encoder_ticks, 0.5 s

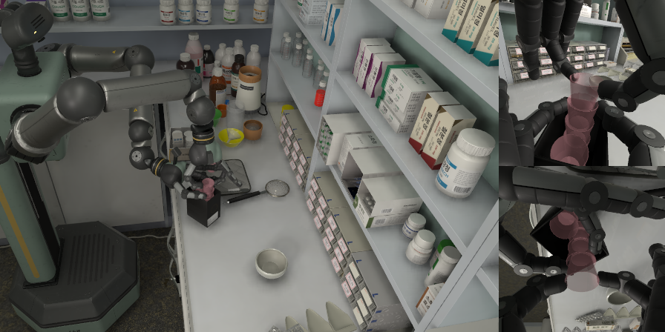R joints 145 34 -144 94 -80 30 121, 553 -387 144, 6 -24 -97, 99 17 2, 29, tips 0 -24 128, 23 83 143, 0 23 131, -23 87 141. L joints 105 -20 -113 86 -16 -59 -133, 547 -376 120, 77 -63 -10, -63 -78 2, 28, tips 0 24 145, 23 -89 140, 0 -22 146, -23 -86 142. Torso joints 577. Camera 434 -1273 992, 20 74 -65, 98 -20 7
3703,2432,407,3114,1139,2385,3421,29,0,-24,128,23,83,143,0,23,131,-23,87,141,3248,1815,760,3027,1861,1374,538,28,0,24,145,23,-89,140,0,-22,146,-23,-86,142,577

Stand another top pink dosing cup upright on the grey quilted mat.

3709,2427,408,3106,1131,2393,3411,14,0,-21,127,23,82,143,0,17,129,-23,91,138,3248,1815,758,3028,1862,1374,538,11,0,11,141,23,-84,143,0,-5,140,-23,-89,141,577
